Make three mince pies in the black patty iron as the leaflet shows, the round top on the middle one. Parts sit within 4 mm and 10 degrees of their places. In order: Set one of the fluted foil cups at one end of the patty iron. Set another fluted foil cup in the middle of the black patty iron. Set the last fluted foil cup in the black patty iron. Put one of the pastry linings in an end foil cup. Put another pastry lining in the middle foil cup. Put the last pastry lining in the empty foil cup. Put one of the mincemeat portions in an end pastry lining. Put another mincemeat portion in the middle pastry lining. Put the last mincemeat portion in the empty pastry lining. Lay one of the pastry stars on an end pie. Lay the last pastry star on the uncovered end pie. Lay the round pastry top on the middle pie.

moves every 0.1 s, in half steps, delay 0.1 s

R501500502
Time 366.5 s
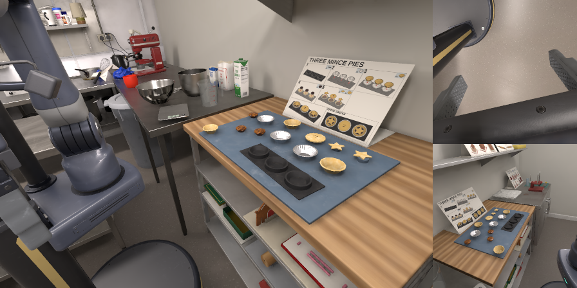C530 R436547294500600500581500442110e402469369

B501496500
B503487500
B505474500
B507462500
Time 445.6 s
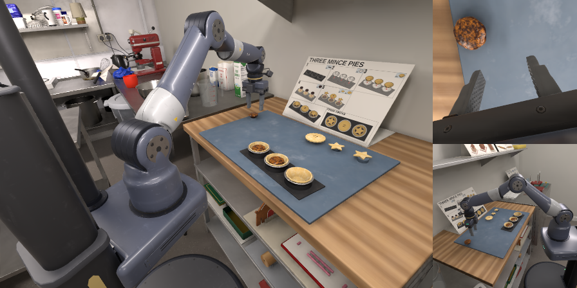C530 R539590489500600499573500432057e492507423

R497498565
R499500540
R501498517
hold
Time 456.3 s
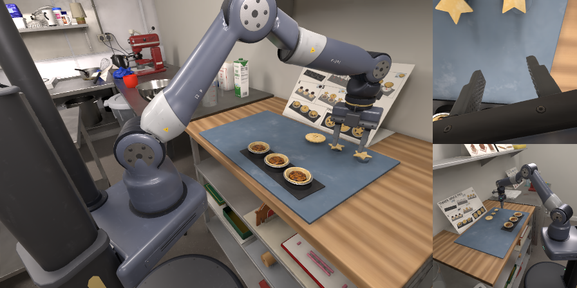C530 R598590387499600500575501434057e520502374

R586498533
R564496526501498497500
R541498517
R519496509
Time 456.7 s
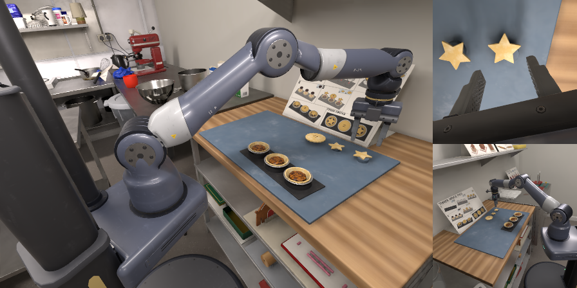C530 R611590392499600500576500435057e529516377

hold
hold
hold
hold
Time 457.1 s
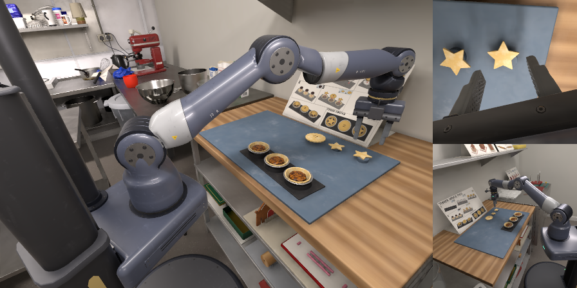C530 R613590392500600500576500435057e531519378

hold
hold
R499498498
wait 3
R497506497
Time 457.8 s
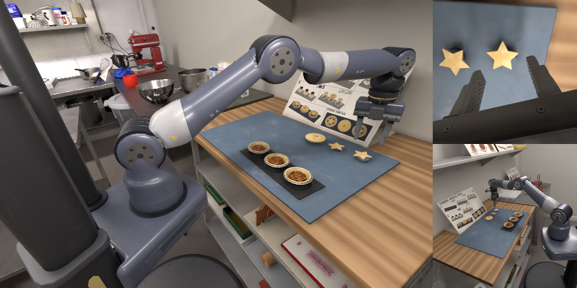C530 R613590392500600500576500435057e531520378

R497518497
R497536497
R496550495
R498546496
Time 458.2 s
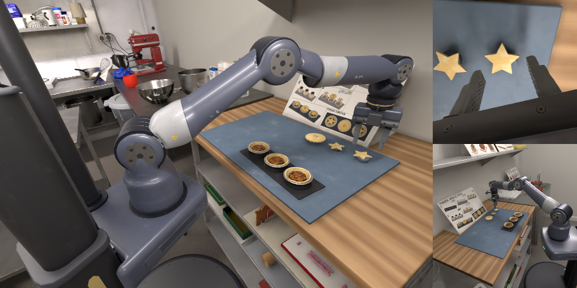C530 R613596392500600500576500435057e531520377

R499534498
R497522499
R497512499
R497504499
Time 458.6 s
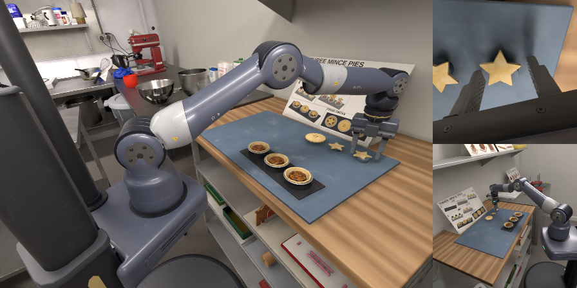C530 R613603391500600500576500435057e532523377

hold
hold
R498496501500500500497
R498496501500500500496
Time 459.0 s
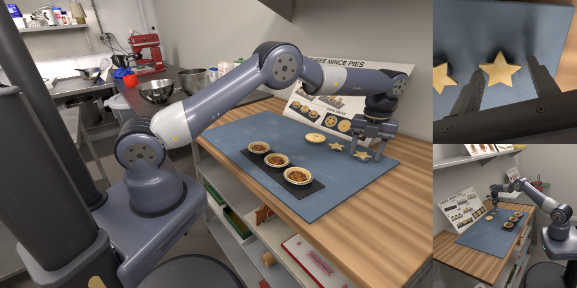C530 R613603391500600500576500435054e532523377

hold
R497498499500500500497
hold
R497498499500500500497
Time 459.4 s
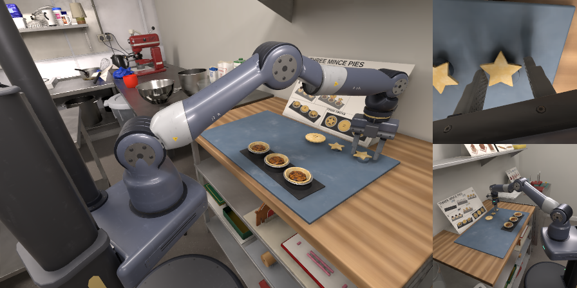C530 R613603392500600500576500435050e532523378

hold
hold
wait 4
R499498498502500499497
R499498498502500499496
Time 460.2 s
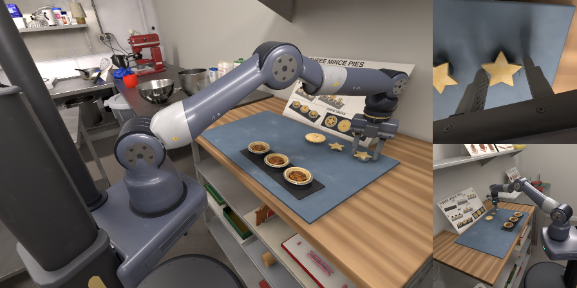C530 R613603392500600500576500435047e532523377

R497498499500500500509
R498498501500500500497
R498498501500500500496
R497498499500500500509
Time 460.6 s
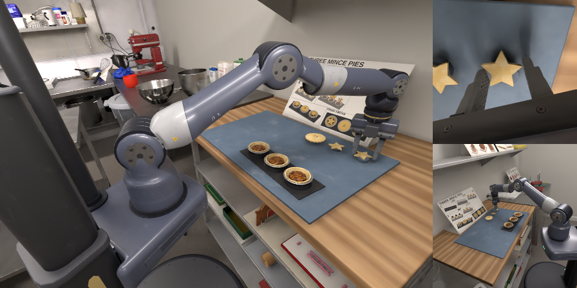C530 R613603392500600500576501435045e533523377

R497498499500500500497
R497498499500500500496
R498498501499500498509
hold
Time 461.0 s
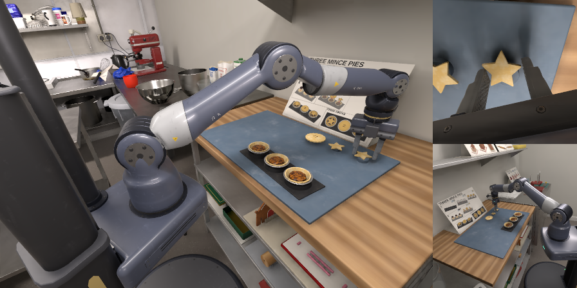C530 R613603392500600500576500435044e532523377

R497498499500500500497
hold
hold
R500496500500500500496
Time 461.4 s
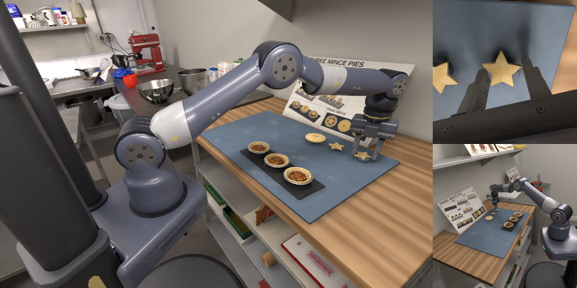C530 R613603391500600500576500435043e532523377

R500492500500500500509
R497488499
R497480499500500500497
R497464499500504500509
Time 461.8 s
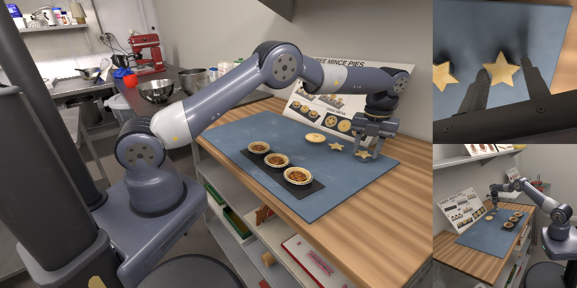C530 R613601391500600500576500435043e532522377

R492450497500512500500
R468446488500518500500
R441454476500522500500
R420470469500526500500
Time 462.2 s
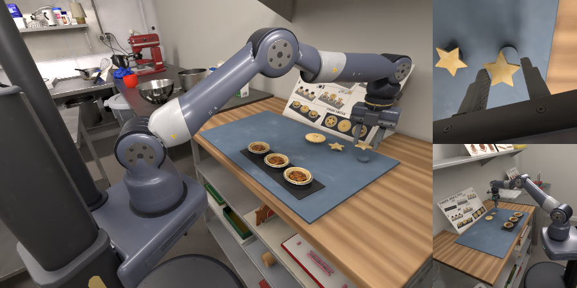C530 R609592390500600500569500428042e529516376

R408488463500526500500
R402498459500526500500
R399498458500526500500
R403498461500524500500
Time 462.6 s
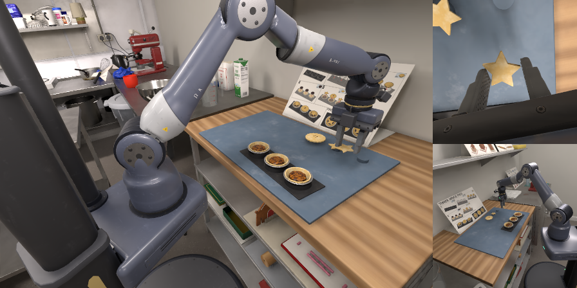C530 R589590382501600500554500416042e515496372

R404500463499524503500
R403500461499526503500
R403498461501526502500
R411498464500526500500
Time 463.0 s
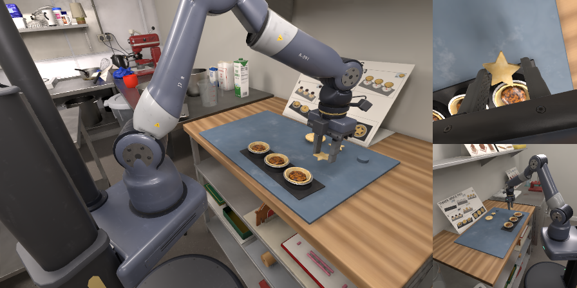C530 R568590374500600500537500407043e501483368

R421500468498526501500
R441500476499526503500
R463498486501524502500
R481498493500514500500
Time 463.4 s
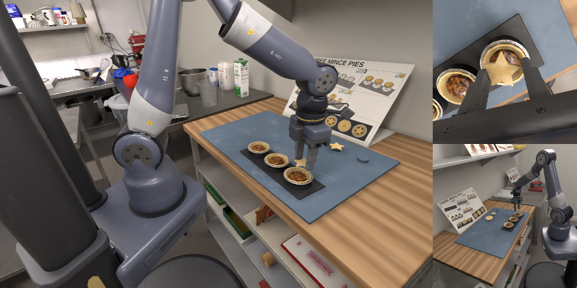C530 R553590368500600500518500402043e490477364

hold
R500500500
hold
hold
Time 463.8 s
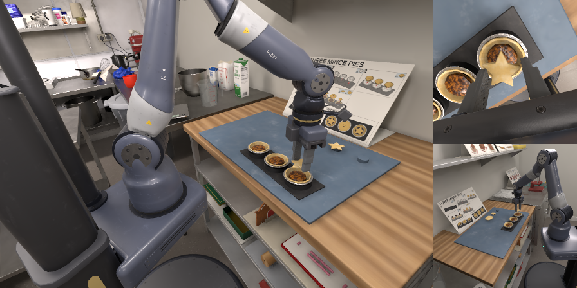C530 R552590368500600500514500401043e488476364

hold
R500500500
hold
R500500500
R500500500
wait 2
R497510499500502500500
R497522499
R499532498500502500500
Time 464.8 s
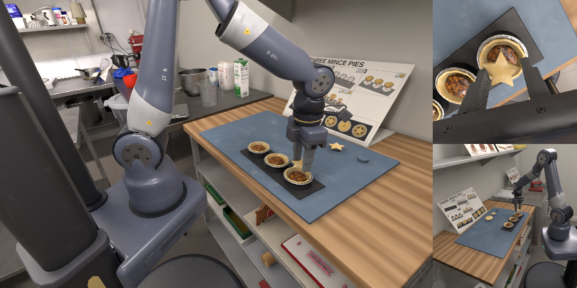C530 R552591368500600500513500401043e490477364

R500534500500502500500
R498526501
R498514501
R499506498
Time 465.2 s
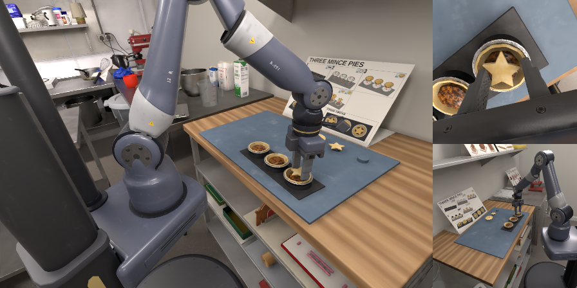C530 R552598368500600500512500401043e493478364

R499502498500500500510
hold
hold
hold
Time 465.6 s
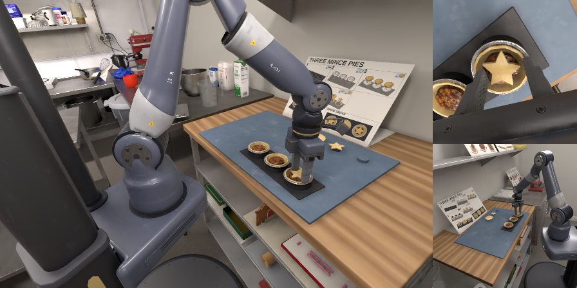C530 R552598368500600500512500401053e494479364

R500500500
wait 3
R498492501
R501480502
R508464507
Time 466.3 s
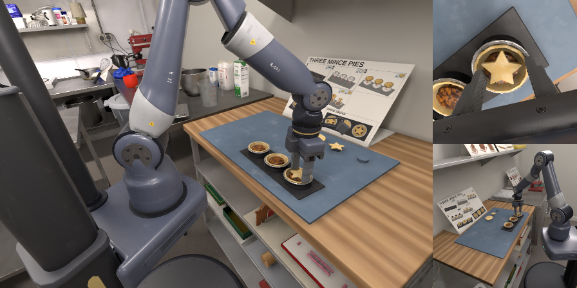C530 R552596368500600500512500401053e493478364

R518456516
R543464537
R566484558
R579498567500498500500
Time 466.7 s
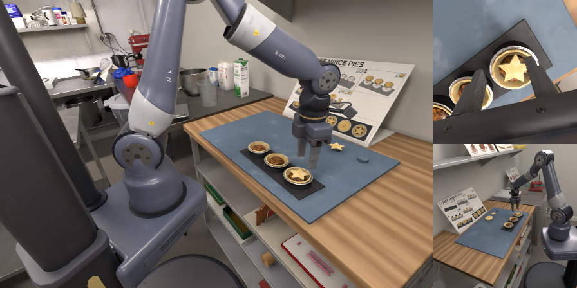C530 R561590375500600500512500401053e495479367

R580500569500498500504
R580500569500498500500
R580500569
R579500567502498499500
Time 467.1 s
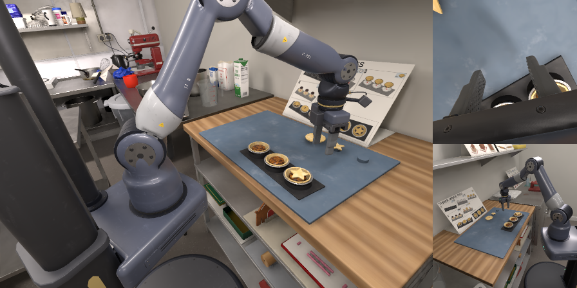C530 R577590388499600500514500401057e505486373

R579500567
R575500563501498497500
R566498558501498497500
R548498542500498500500
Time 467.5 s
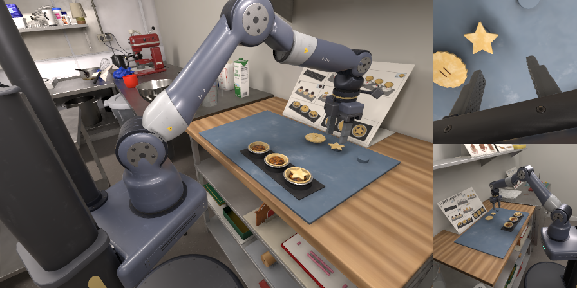C530 R595590404500600500515500401057e519503382

R530500526500498500500
R513498509
hold
hold
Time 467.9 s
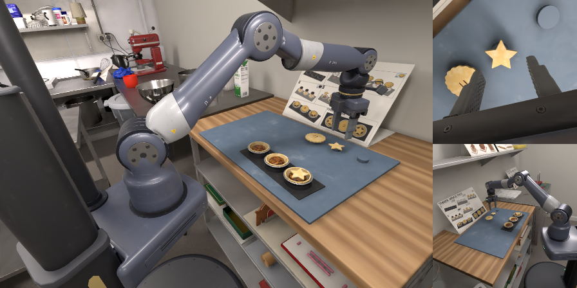C530 R600590407500600500516500401057e522508384

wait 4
R497498499
hold
hold
R497508499
R497520499500498500500
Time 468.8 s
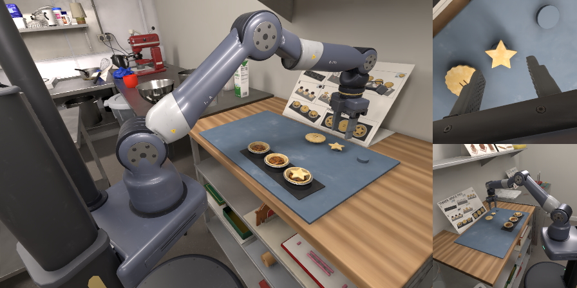C530 R600590407500600500516500401057e522508384

R497536499
R498548501
R496548502
R498536501
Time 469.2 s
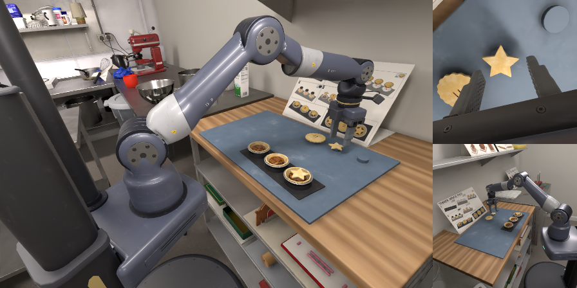C530 R599599407500600500517500401057e524510385

R499522498
R497512499
R497504499
hold
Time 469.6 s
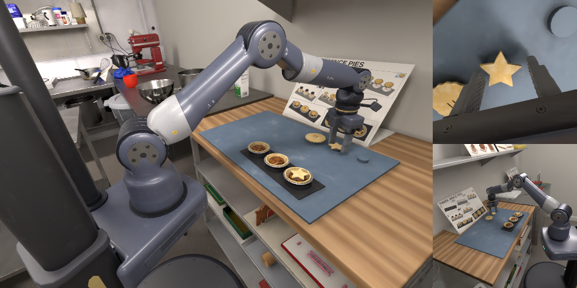C530 R599603407500600500517500401057e525512385

R499498498500500500497
R497498499500500500496
hold
R497498499502500499497
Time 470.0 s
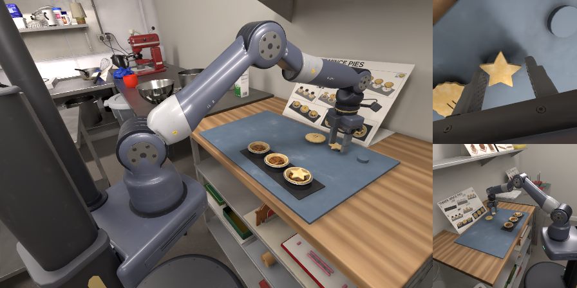C530 R599603407500600500517500401053e525512385

hold
R499498498499500498497
hold
R498498501500500500500
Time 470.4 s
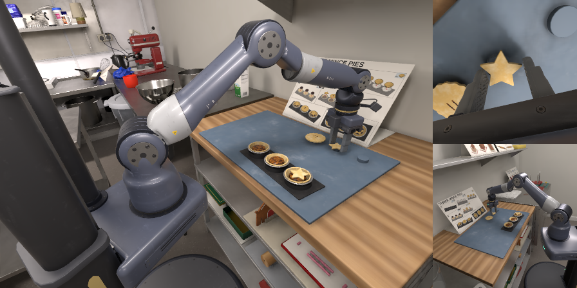C530 R599603407500600500517500401047e525512385

hold
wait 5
R499496498
R499492498
R499486498
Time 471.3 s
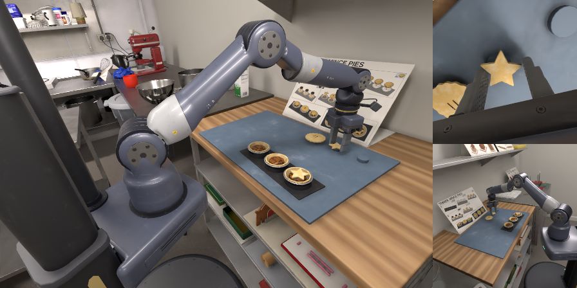C530 R599603407500600500517500401047e525512385

R497480499
R497462499500500500497
R491446500500500500496
R461444500500502500509
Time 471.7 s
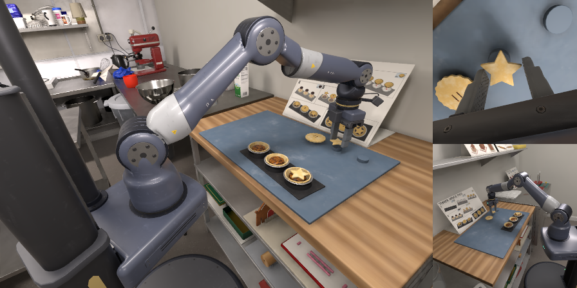C530 R599595407500600500517500401046e523508384

R426458501500502500497
R404474502500502500496
R398490503500502500509
R395498502
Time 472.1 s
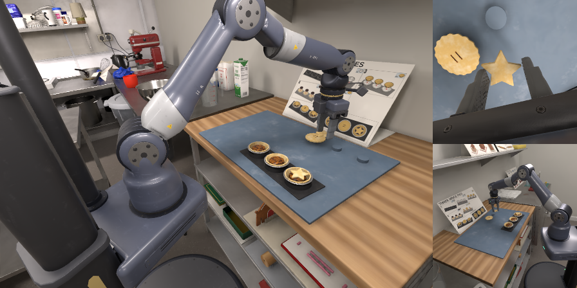C530 R583590408500600500515500401045e513496384

R393498503500502500497
R393498501
R391498502
R391500502499502503496
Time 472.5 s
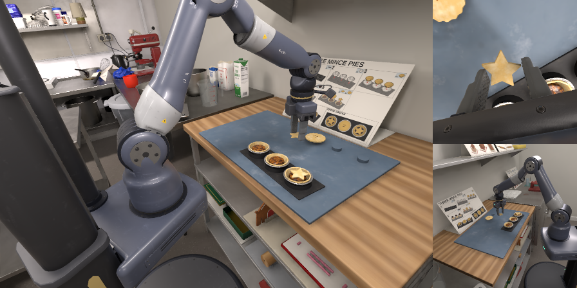C530 R557590409501600500514500401044e494481382

R396500504499502503509
R402498503501502502500
R412498500
R436498500
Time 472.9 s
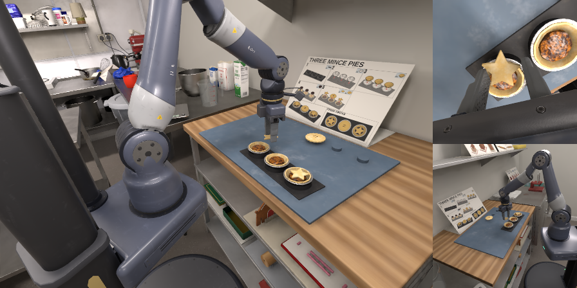C530 R536590410501600500513500401043e481475379

R459500501500502500500
R480500500
hold
R500498500501500502500
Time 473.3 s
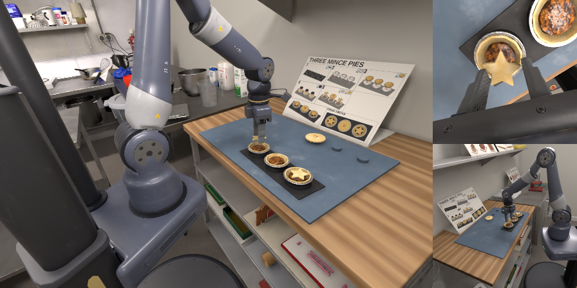C530 R530590410501600500512500401044e478473378

hold
hold
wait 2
R502500499
hold
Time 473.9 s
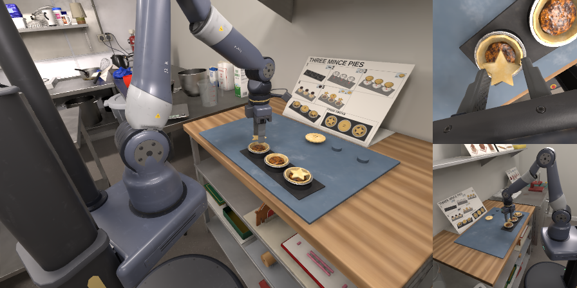C530 R531590411500600500512500401044e478473378

hold
R500500500
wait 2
R499510498
R499522498
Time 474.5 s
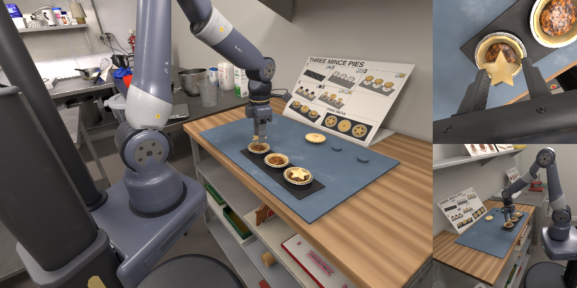C530 R531590411500600500512500401044e478474379

R499532498
R500534500
R500526500
R499514498
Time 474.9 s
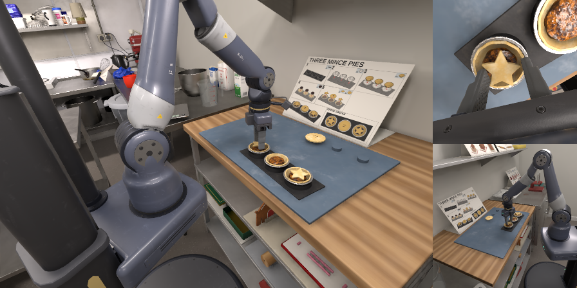C530 R531597411500600500512500401044e483476381

R499508498
R499504498500500500509
R500500500
hold
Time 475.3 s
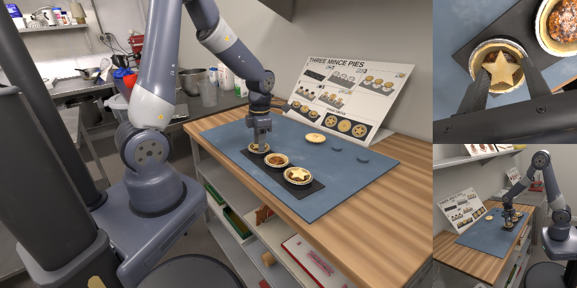C530 R531599410500600500512500401049e483476382

hold
hold
hold
R499490498
R500480500
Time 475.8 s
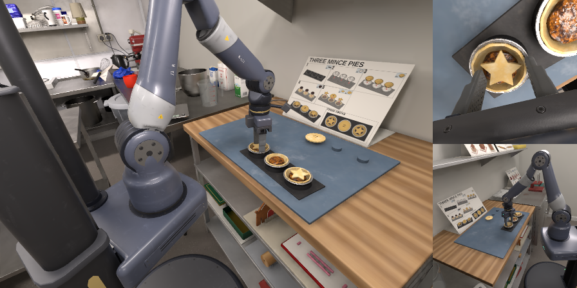C530 R531598411500600500512500401053e483476382

R508466503
R522456505
R553466515500502500500
R581484524500504500500
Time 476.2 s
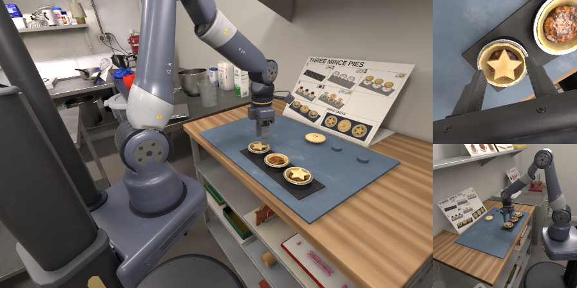C530 R536590412500600500511500401053e482475381

R597496530498504501500
R600498531500504500526
R597500530500504500500
R599500529499504498500
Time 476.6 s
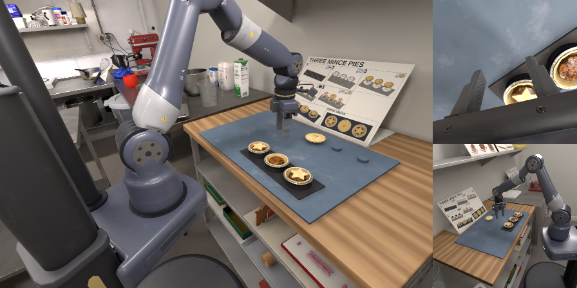C530 R555590418499600500508500400060e493482385

R599500529499504498500
R597500528502506499500
R589500527
R580500525501504497500
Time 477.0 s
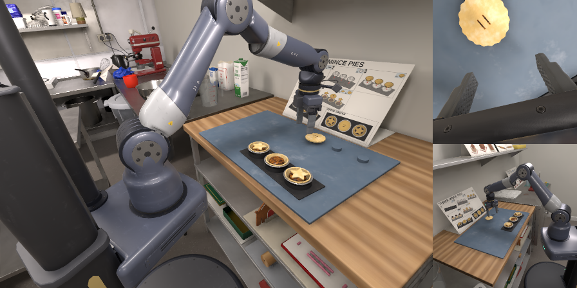C530 R579590425499600500505500400079e510497391

R559498519499504498500
R535498510499504498500
R518498505
hold
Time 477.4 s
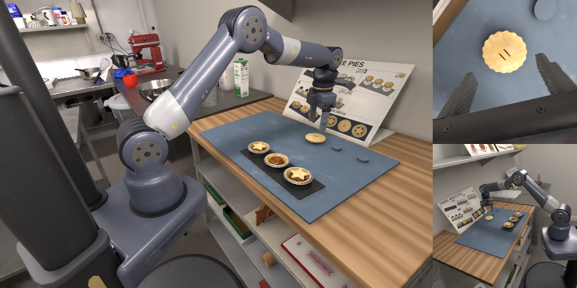C530 R589590428500600499502499400079e516505394

hold
hold
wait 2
R497496497
hold
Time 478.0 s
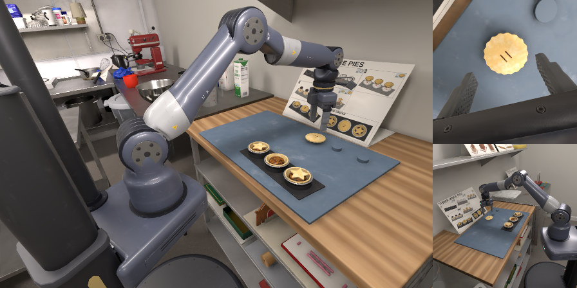C530 R589590428500600499502499400079e516505394

hold
hold
R499508498
R498522496
R498538496
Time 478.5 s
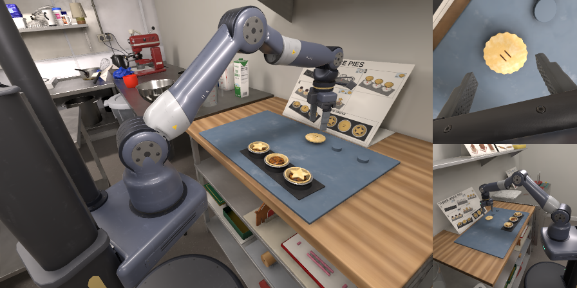C530 R588590428500600499502499400079e516505394

R498550496
R498548496
R497536499
R497522499
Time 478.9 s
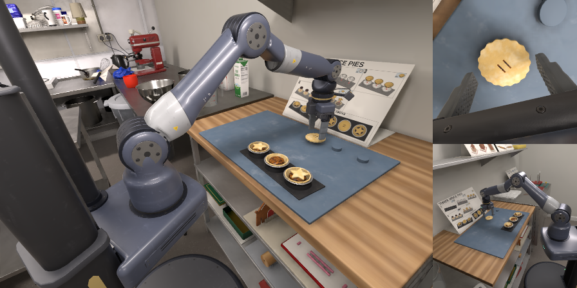C530 R588601427500600499502499400079e519509395

R497510499
R499504498
hold
hold
